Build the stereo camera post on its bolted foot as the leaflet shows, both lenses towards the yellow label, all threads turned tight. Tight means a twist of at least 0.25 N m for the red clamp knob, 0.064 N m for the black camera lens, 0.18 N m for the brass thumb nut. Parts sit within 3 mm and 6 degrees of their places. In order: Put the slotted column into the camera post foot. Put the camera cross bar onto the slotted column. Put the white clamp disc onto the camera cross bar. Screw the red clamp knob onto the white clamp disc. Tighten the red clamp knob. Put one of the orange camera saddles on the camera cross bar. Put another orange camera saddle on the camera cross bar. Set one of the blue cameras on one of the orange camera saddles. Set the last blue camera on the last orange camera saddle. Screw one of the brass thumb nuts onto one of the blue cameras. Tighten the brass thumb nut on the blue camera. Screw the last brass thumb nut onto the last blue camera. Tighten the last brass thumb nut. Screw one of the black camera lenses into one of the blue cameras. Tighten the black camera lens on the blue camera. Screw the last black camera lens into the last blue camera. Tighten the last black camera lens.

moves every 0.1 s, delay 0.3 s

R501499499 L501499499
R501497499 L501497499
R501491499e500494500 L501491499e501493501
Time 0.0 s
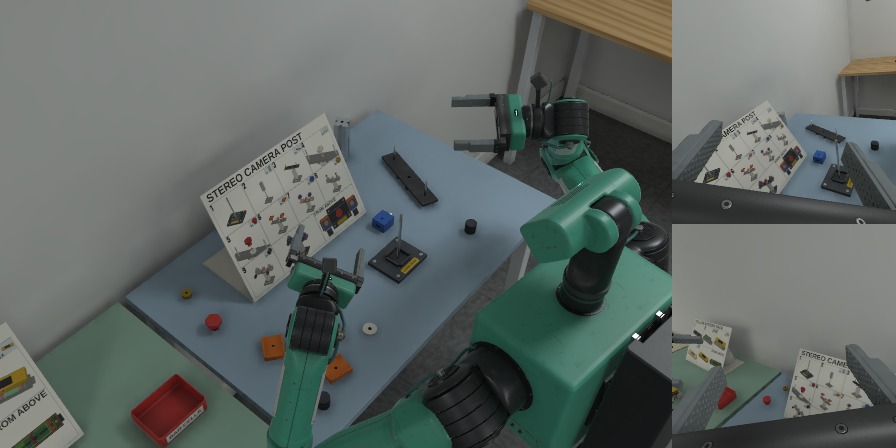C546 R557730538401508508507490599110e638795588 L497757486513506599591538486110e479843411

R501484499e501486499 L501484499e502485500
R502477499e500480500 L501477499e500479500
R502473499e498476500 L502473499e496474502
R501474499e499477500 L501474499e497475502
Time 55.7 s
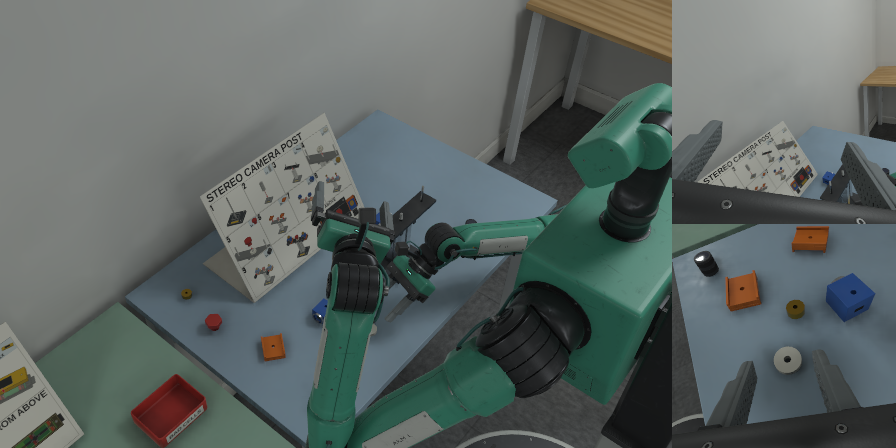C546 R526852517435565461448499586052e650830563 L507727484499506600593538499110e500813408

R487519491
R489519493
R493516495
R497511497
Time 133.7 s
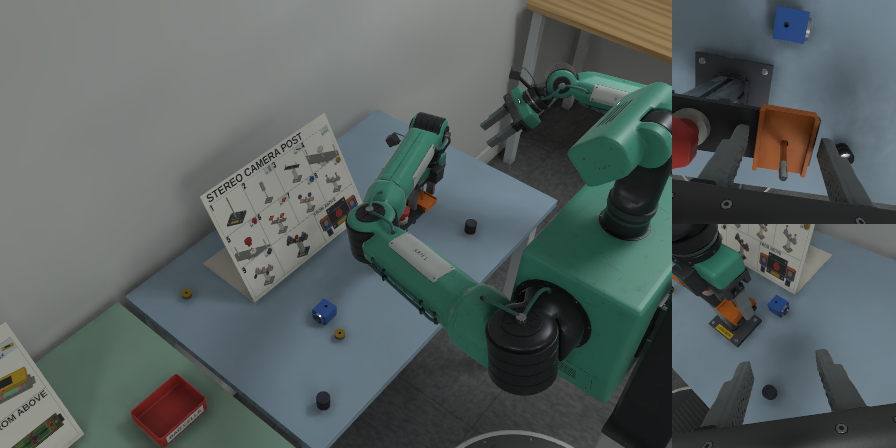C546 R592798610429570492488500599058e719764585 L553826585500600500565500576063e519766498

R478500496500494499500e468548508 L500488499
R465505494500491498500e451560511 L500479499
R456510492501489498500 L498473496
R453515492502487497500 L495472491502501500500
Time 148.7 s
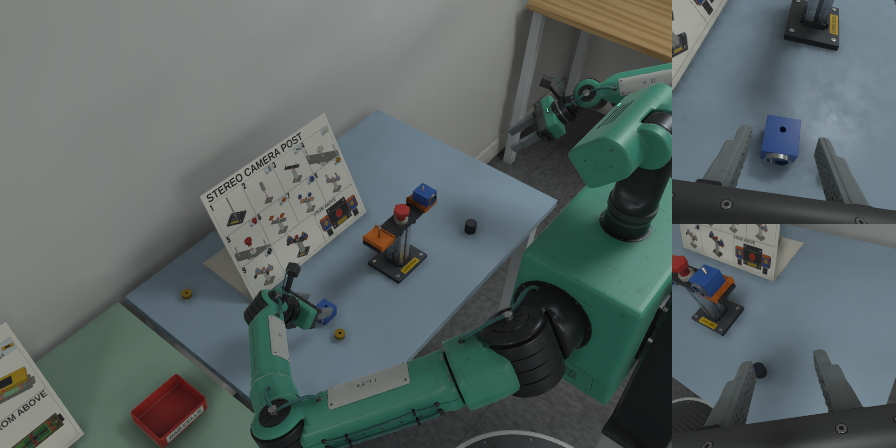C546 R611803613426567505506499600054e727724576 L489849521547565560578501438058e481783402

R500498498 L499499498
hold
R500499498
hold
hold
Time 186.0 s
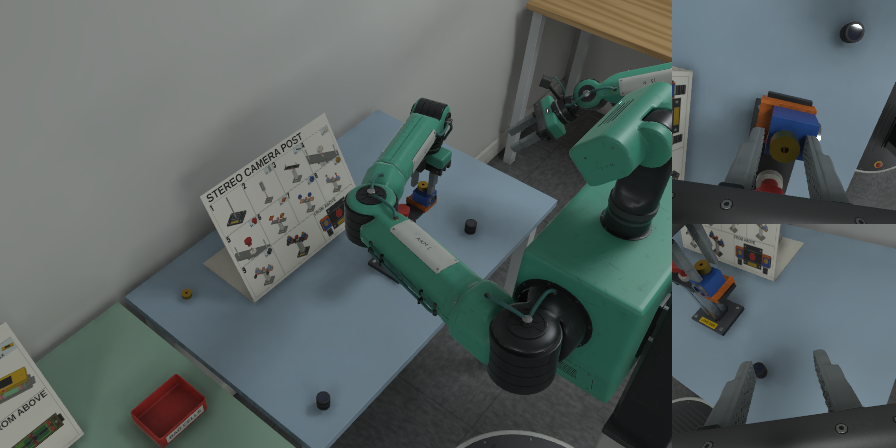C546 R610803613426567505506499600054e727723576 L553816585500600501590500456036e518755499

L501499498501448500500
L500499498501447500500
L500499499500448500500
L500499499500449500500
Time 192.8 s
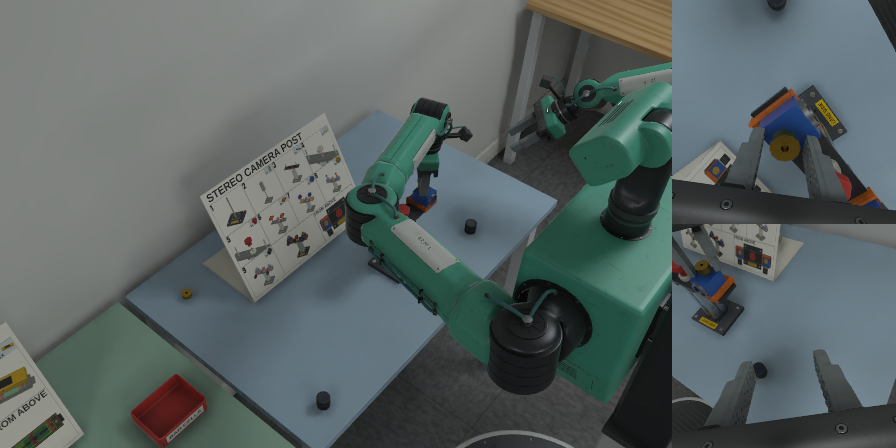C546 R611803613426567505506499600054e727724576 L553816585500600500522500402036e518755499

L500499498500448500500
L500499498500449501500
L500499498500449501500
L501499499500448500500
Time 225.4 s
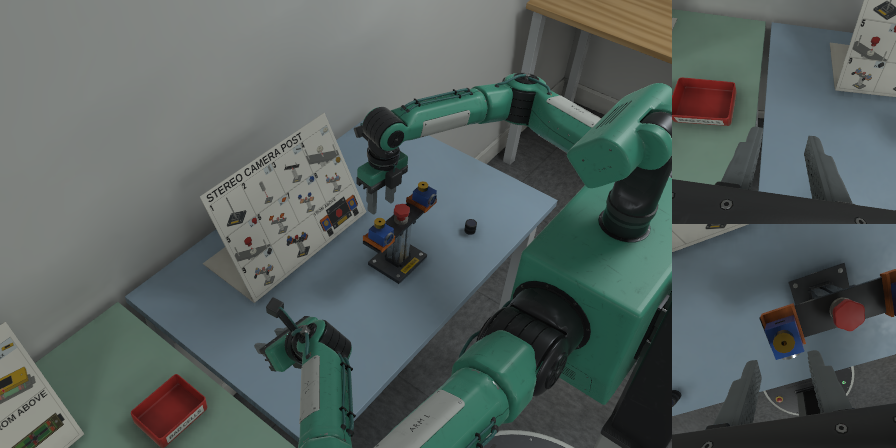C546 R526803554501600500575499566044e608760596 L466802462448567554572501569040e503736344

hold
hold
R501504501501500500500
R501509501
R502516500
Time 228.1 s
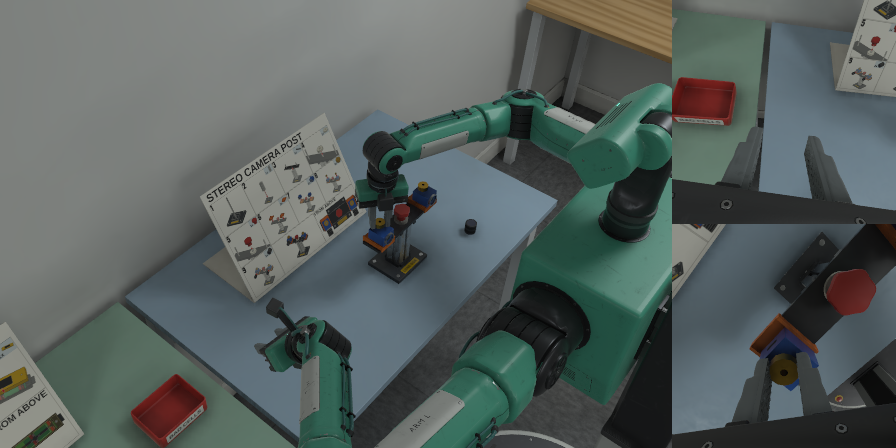C546 R526816554500600501600500500024e609769595 L466802462448567554572501569040e503736344

R502501500500552501500
R502501500500552501500e500509497
R502501500499552500500
R502500500499552500500
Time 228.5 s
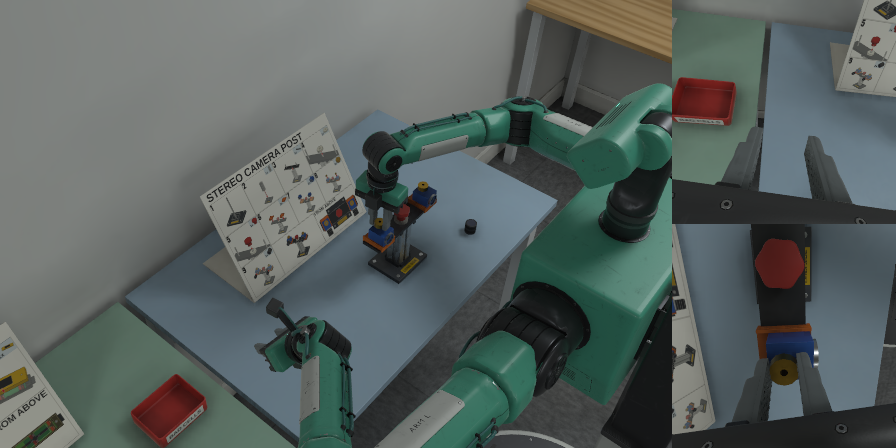C546 R526816553500600501571501429024e609774594 L466802462448567554572501569040e503736344

R502500500500551500500
R502500500500552500500e499499500
R502500500500552501500e500495502
R502500500500551501500
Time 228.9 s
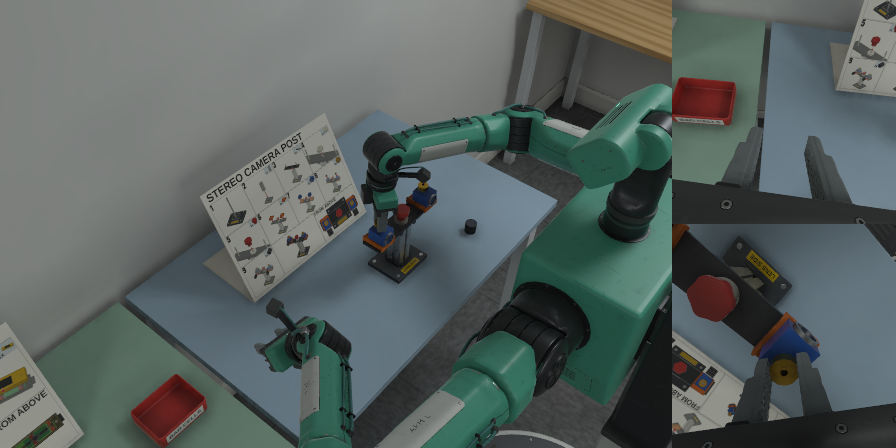C546 R526816553501600501500501400024e609778592 L466802462448567554572501569040e503736344

R502500500500551500500e499501499
R502500500500551500500e499496501
R502500500500552501500
R502500500500551501500e500505498
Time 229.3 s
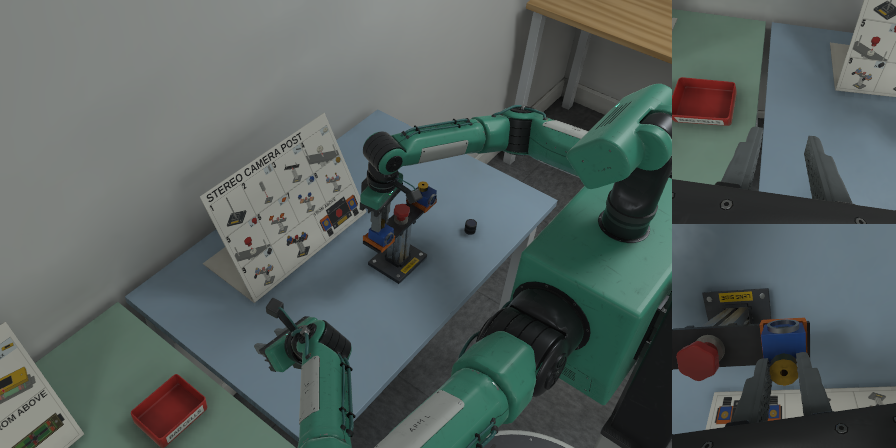C546 R526817553501600501430501429024e609777592 L466802462448567554572501569040e503736344

R502500500500551501500e499496501
R501500500499551501500
R501500500500551501500e499507497
R501500500500552500500
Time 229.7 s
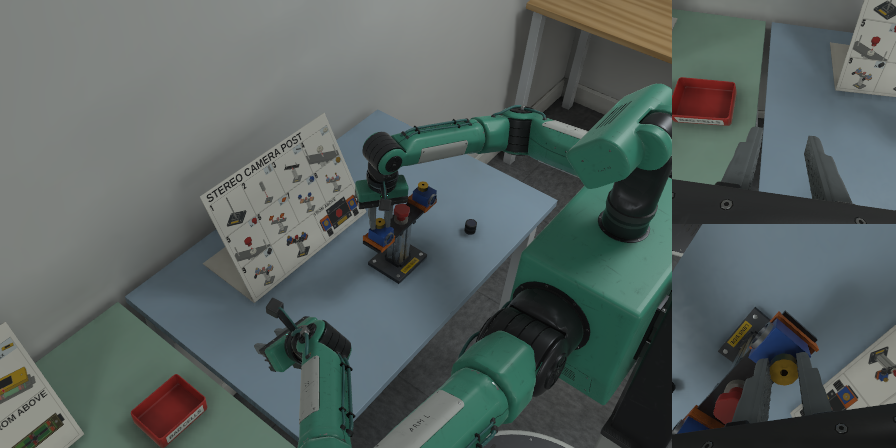C546 R526817553501600501400501500024e609777592 L466802462448567554572501569040e503736344

R502500501500548500500
R502499501500529501500
hold
R502499500500502500500
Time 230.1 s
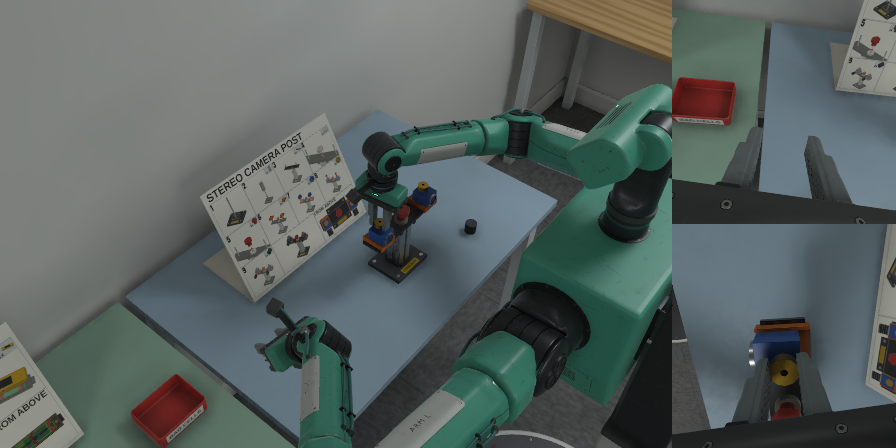C546 R526817553501600501428500569024e608781591 L467802462448567554572501569040e503736344

hold
hold
R502499500500499500513
hold
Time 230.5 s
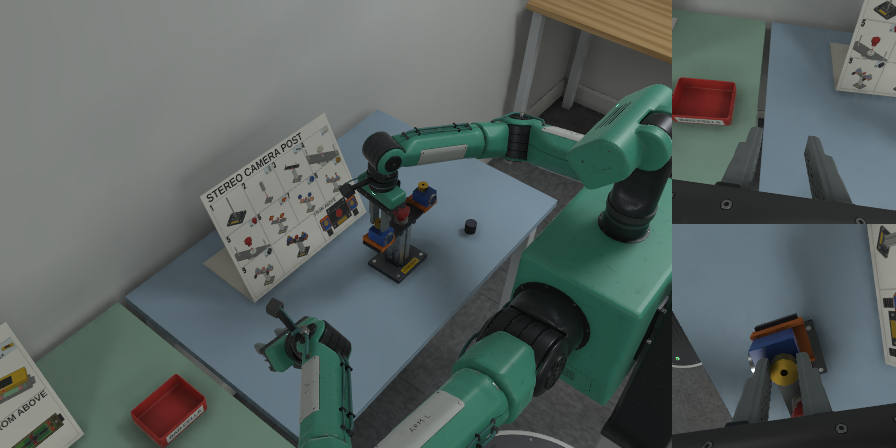C546 R526817553501600501435500576024e608782590 L466802462448567554572501569040e503736344

hold
hold
R501500500500497500500
R501500500500478500500
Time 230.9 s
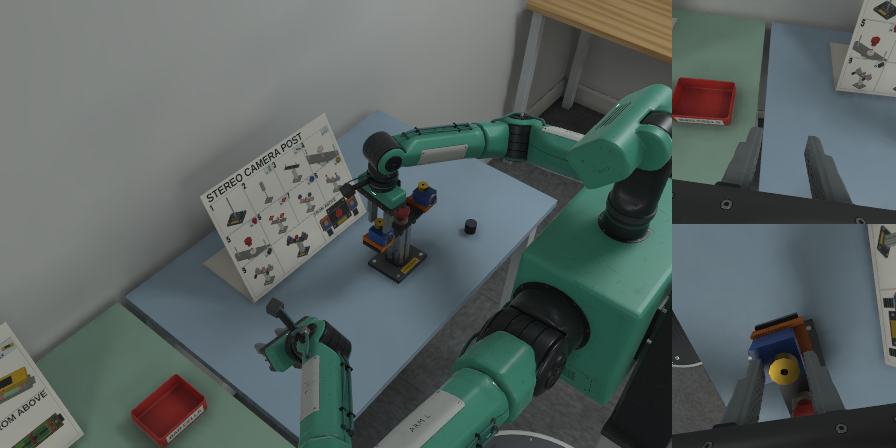C546 R526817553501600501434500575037e608782590 L467802462448567554572501569040e503736344

R501499500500457500500e500487505
R501499500500449500500
R501498500500448500500
R502499501500447500500
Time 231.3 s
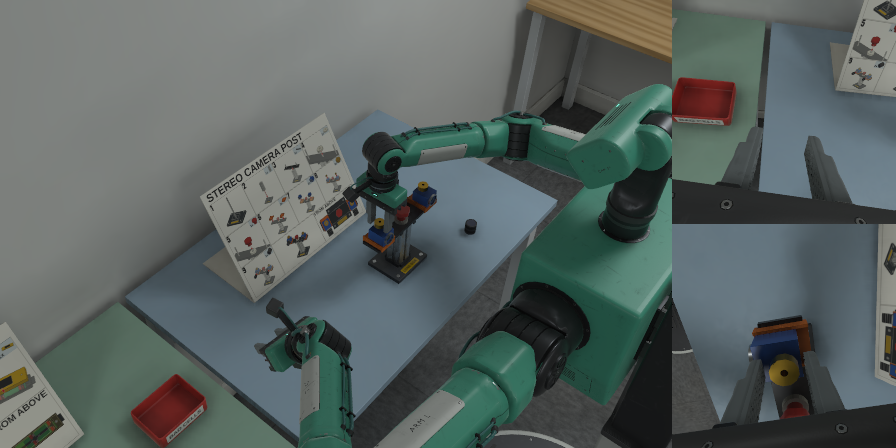C546 R526817553501600501413500549037e608779591 L466802462448567554572501569040e503736344

R502499501500447500500e501488505
R502499500500447500500
R501498499500447500500
R501499499500447500500
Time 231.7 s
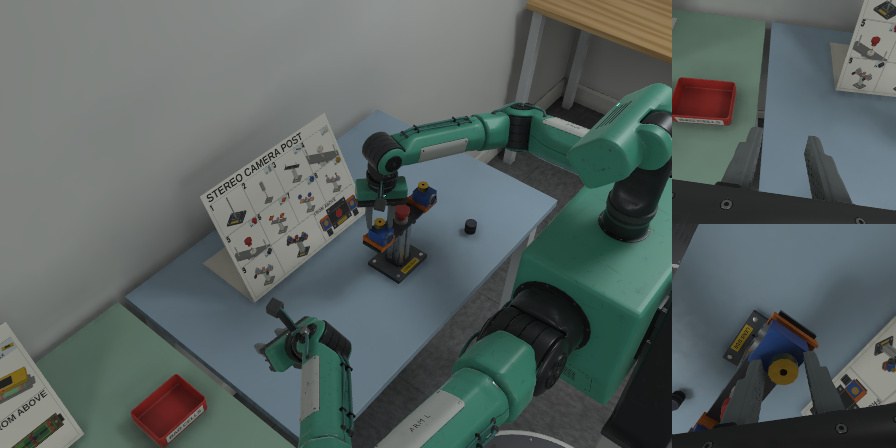C546 R526817553501600501404501471037e609774593 L466802462448567553572501569040e503736344

R501499500500446500500e499489503
R502499501500446500500
R502499501500448500500
R501499500500448500500
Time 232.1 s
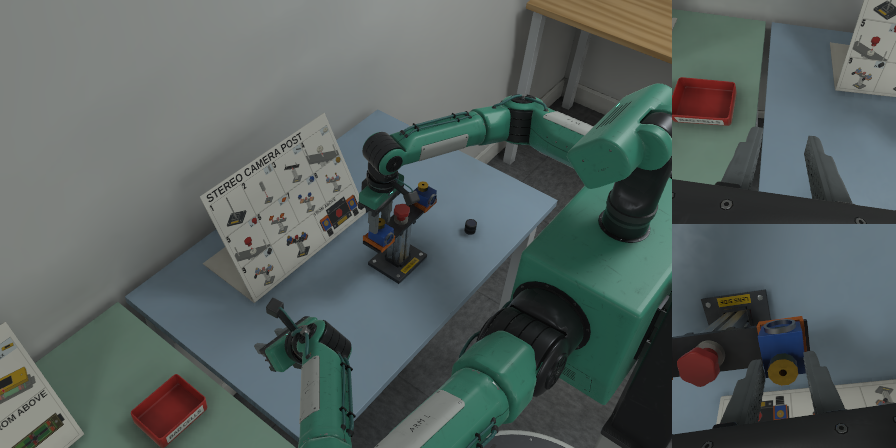C546 R526817553500600501456501410037e608770595 L466802462448567554572501569040e503736344

R501499500500447499500
R502499500500447500500e498490501
R502500500500447500500
R502499500500447500500
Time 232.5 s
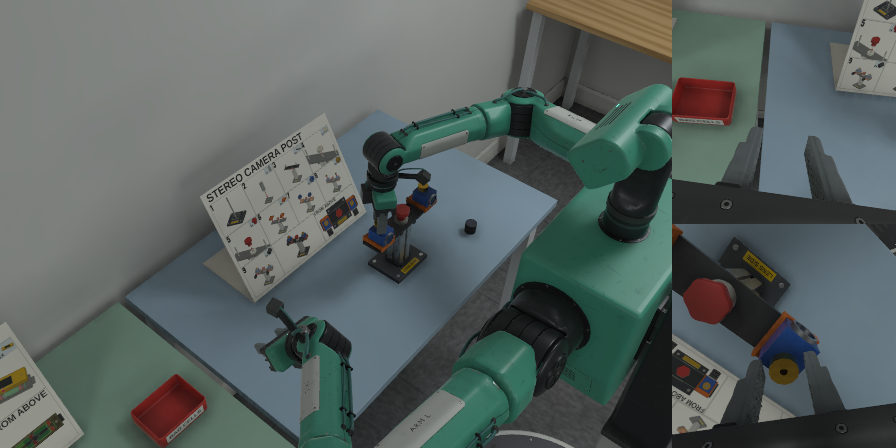C546 R526817553501600501534501406037e608767595 L467802462448567554572501569040e503736344

R502499500500447500500
R501499500500447500500e497492500
R501499500500447500500
R501499500500447501500
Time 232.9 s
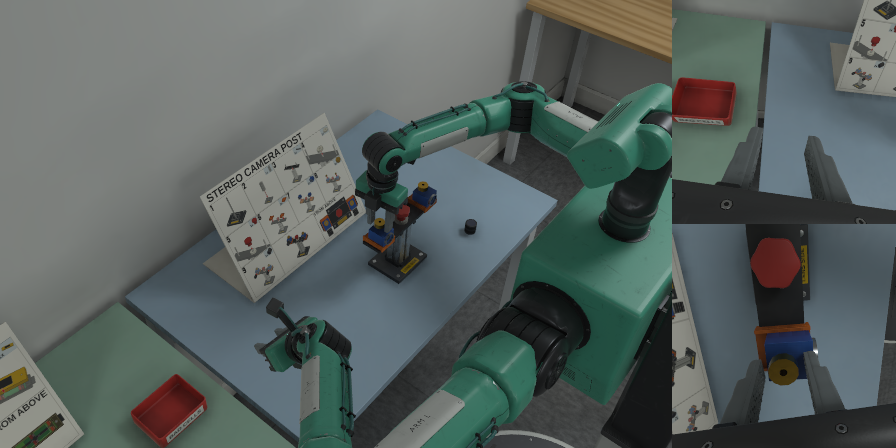C546 R526817553501600501592500461037e608764596 L466802462448567554572501569040e503736344

R502499500500448501500
R502499500500447500500e498493500
R501499500500447500500
R501499500500447500500
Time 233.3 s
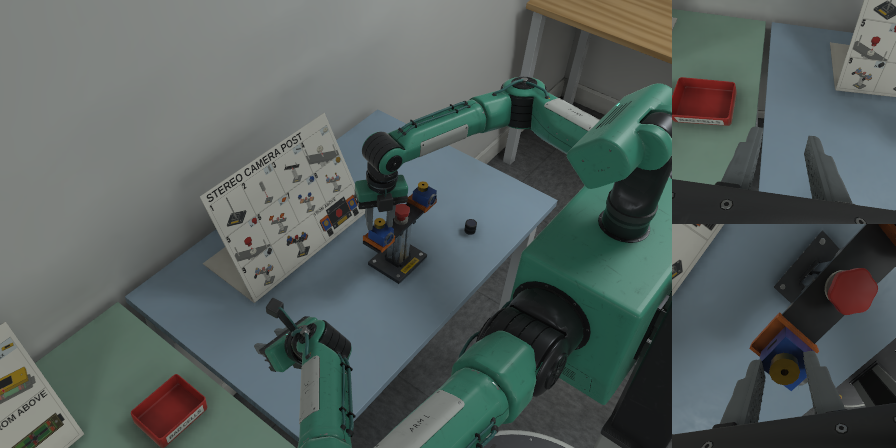C546 R526817553500600501592499539037e608761597 L466802462448567554572501569040e503736344

R502499500500447500500
R502499500500447500500e500494501
R502499500500450500500
R501499500500466501500
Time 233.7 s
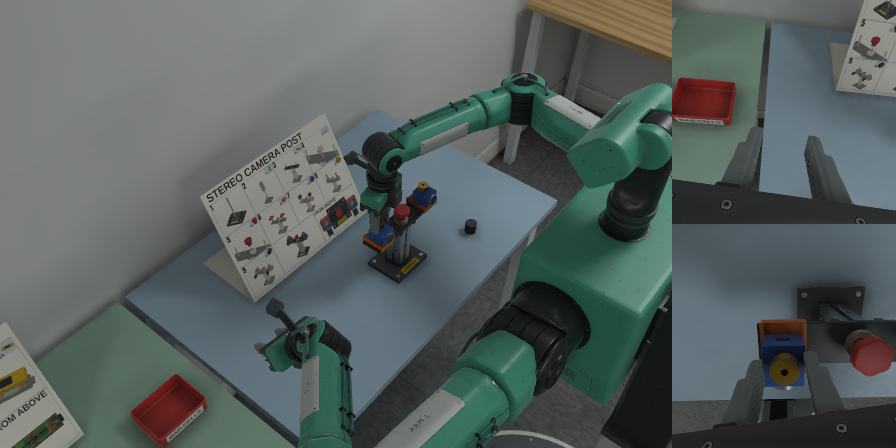C546 R526817553501600501534499594037e608759597 L466802462448567554572501569040e503736344

R501499500500483501500
hold
R502499500500499500500
hold
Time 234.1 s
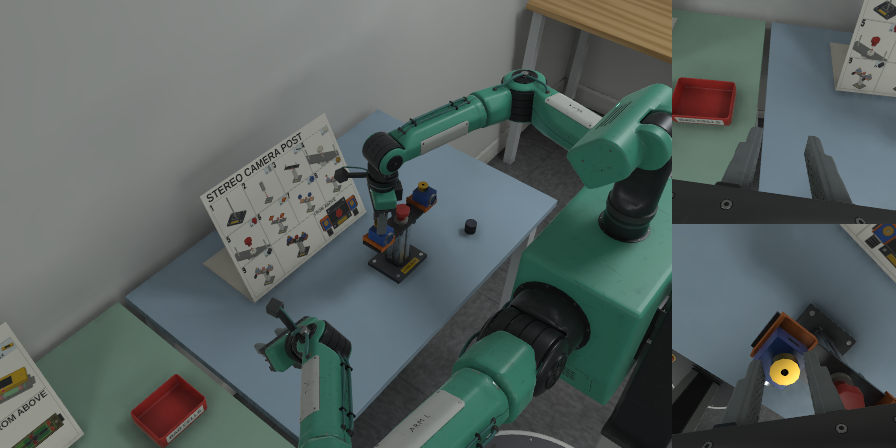C546 R526817553500600501482499598037e608757597 L466802462448567554572501569040e503736344

R501500500500500500475
hold
hold
hold
R502499500500512500500
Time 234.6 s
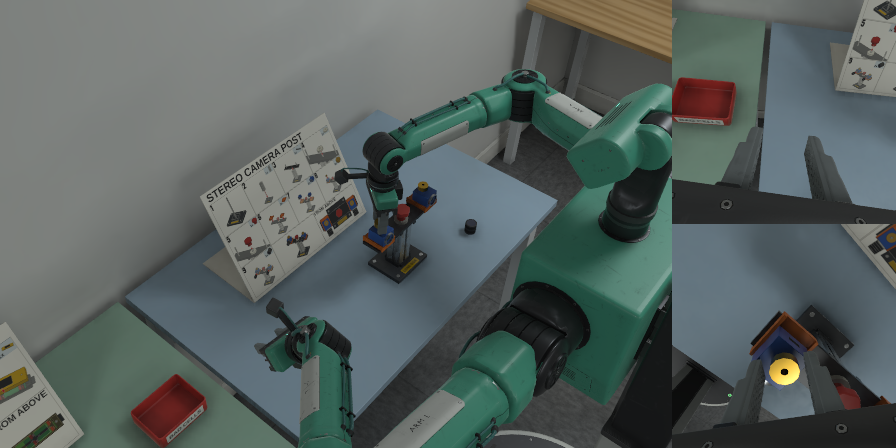C546 R526817554500600501481499598025e608757597 L466802462448567554572501569040e503736344

R502499500500534500500
R502499500500549500500e499503499
R502499500500553500500
R502499500500554500500
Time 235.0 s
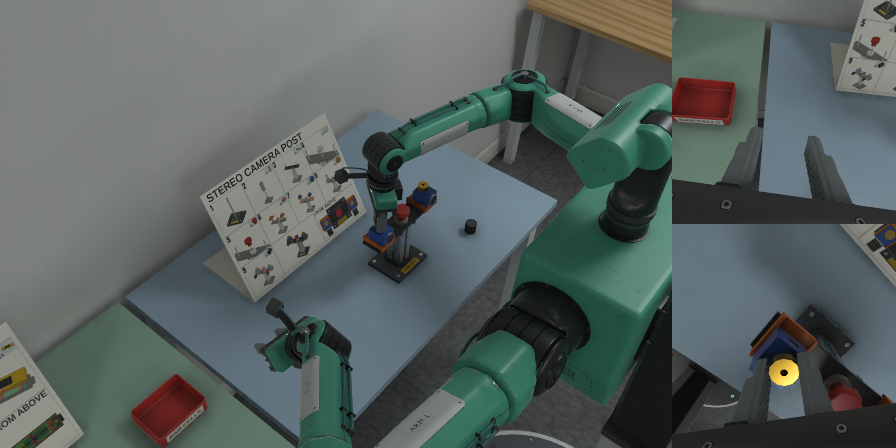C546 R526817554500600501495499600025e608758597 L466802462448567554572501569040e503736344

R502499500500554501500
R501499500500553501500e499503499
R501499500500553500500
R501499500499554500500
